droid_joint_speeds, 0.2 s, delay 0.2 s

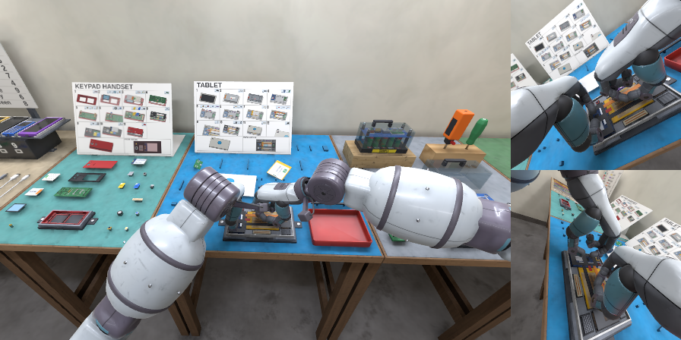R joints 96 45 -81 108 68 -42 10, 703 -14 15, 3 14 -99, 57 81 14, 0, tips 24 50 131, 28 64 134, 9 56 79. L joints 57 20 -31 120 9 -98 37, 691 79 31, 5 1 -100, -100 0 -5, 4, tips 24 -41 134, 27 -76 136, 9 -54 93. Torso joints 394. Base. Camera 233 3 557, 80 3 -60, 4 -100 0

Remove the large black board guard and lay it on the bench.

[0.00, 0.00, 0.00, 0.00, 0.00, 0.00, 0.00, 1.00, 0.000, 0.000, 0.000, 0.000, 0.000, 0.000, 0.000, 0.000, 0.000, -0.04, 0.01, -0.01, -0.04, -0.03, 0.07, 0.00, 0.97, 0.000, 0.000, 0.000, 0.000, 0.000, 0.000, 0.000, 0.000, 0.000, 0.000, 0.000, 0.000, 0.00]
